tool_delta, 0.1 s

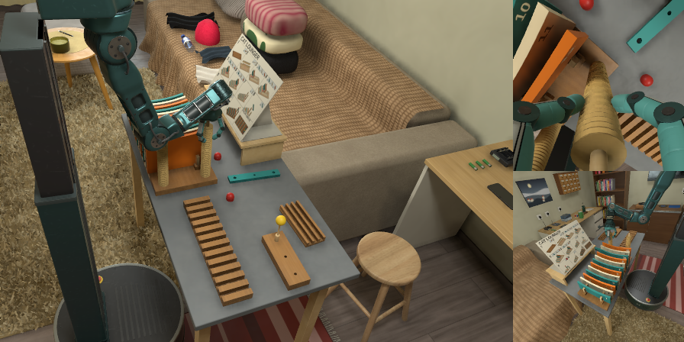R -67 1028 1333, 1 100 -1, 56 -1 -83, 33, tips 0 -25 151, 21 12 151, -21 12 151. Base. Camera 2014, 8 66 75, 99 -11 0

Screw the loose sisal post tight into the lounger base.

R499500500501499477484t500522489i472484483m529484481
